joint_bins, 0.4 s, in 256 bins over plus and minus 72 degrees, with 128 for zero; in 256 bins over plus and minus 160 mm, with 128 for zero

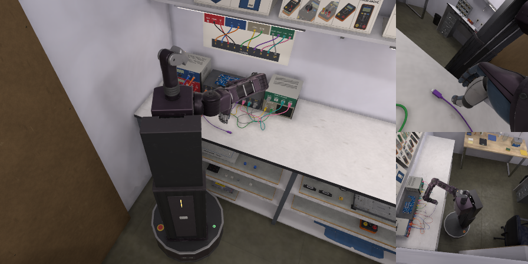R joints 82 58 -122 93 -61 78 47, 317 -278 901, -9 0 -100, -91 41 9, 31, tips 13 18 104, 18 62 105, 4 61 105, -11 61 102, -23 64 92. Torso joints 767. Base. Camera -827 -122 2125, 65 1 -76, -1 -100 -3

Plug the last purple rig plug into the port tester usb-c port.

126 128 128 126 128 126 127 97 128 128 128 128 128 128 128 128 128 128 128 128 128 128 128 128 128 128 128
